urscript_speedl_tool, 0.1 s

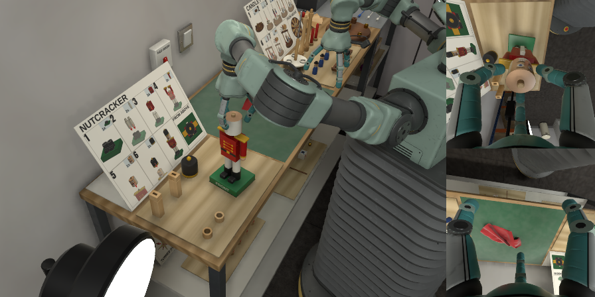R 355 689 1168, 0 100 0, -80 0 -60, 142, tips 0 -82 147, 71 41 147, -71 41 147. L 23 670 887, 0 100 0, 100 0 -3, 60, tips 0 38 146, 33 -19 147, -32 -19 147. Base. Camera 931, 0 66 75, 100 1 0

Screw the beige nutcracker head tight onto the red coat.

speedl(in_tool([0.000, 0.000, 0.000, 0.00, 0.00, 0.00]), a=5) # right
rq_move(0) # right
set_thumb([0.000, 0.000, 0.000]) # right
set_index([0.000, 0.000, 0.000]) # right
set_middle([0.000, 0.000, 0.000]) # right
speedl(in_tool([0.008, 0.005, -0.002, -0.04, -0.04, -2.17]), a=5) # left
rq_move(147) # left
set_thumb([0.000, 0.000, 0.000]) # left
set_index([0.000, 0.000, 0.000]) # left
set_middle([0.000, 0.000, 0.000]) # left
set_base([0.000, 0.000, 0.00])
